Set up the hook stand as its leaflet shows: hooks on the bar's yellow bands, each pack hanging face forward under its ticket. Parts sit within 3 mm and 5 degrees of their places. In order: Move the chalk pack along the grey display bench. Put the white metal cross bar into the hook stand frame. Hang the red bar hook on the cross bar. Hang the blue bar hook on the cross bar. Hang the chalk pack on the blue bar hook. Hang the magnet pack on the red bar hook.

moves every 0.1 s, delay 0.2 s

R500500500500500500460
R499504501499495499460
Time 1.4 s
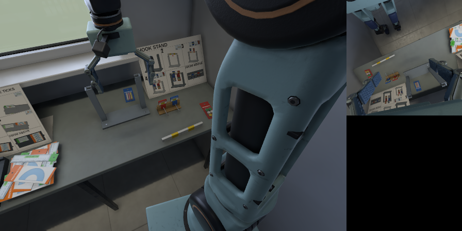C551 R463583348500600501403500476138e514500278

R498510503498488498460
R497514505498483496460
R497515506498481496460
R497514505498482496500
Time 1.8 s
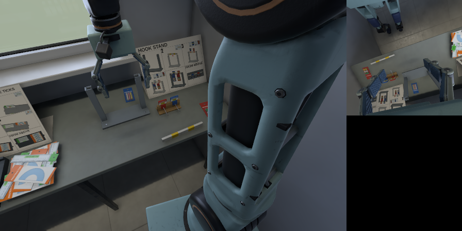C551 R462586349502600499407502464108e513500280

R498515505499482496500
R497515506499481496500
R497515506499481496500
R497514508499482496500
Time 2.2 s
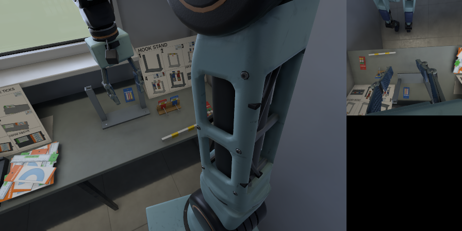C551 R461592352509600498421506440075e508502286

R496514509499482496500
R495515510499482496500
R495516511499482496500
R494515513499482496500
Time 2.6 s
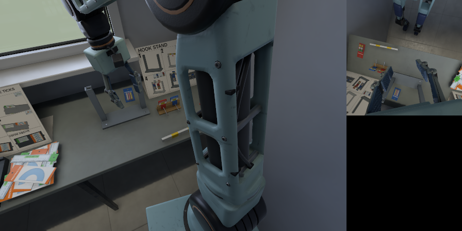C551 R460598355516599499441509420075e504504292

R494515514500481496500
R493515515500481496500
R493515516499482496500
R493515517499482496500
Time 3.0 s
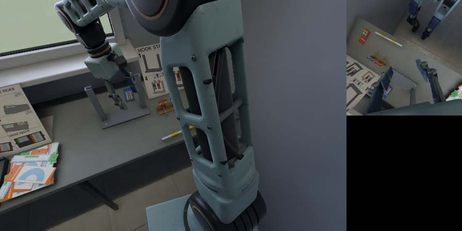C551 R457605361522597503466511406075e499507298

R493516517500482496500
R493515516501482496500
R492515517501482496500
R492515518501481495500
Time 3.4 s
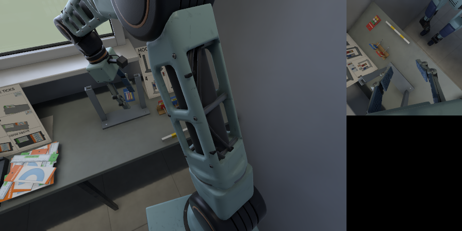C551 R454612368527596508493511401075e494512305

R493516518501481496500
R493515517501481496500
R493515517502482496500
R491515517502482496500
